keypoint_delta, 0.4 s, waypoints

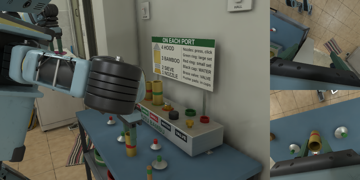R -43 402 678, 1 100 -1, -46 1 89, 39. L -450 117 1199, 0 100 1, -66 -1 75, 110. Base. Camera 463, -2 30 95, 100 7 0

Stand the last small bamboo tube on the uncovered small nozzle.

R501493501494500511506500489 L500500500 B500500500
